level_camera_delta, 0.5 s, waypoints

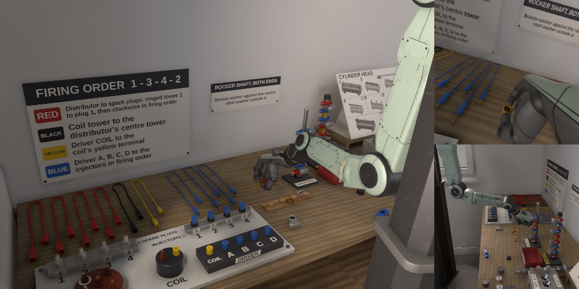R 166 664 1110, -33 94 -10, -32 -1 95, 7, tips 23 37 128, 24 73 130, 8 52 85, -13 48 75. Base. Camera 1501, 1 41 91, 100 -2 0

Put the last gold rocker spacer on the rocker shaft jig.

R511385530500494500493t501506498i501493497m500500493r500501496 B500500500
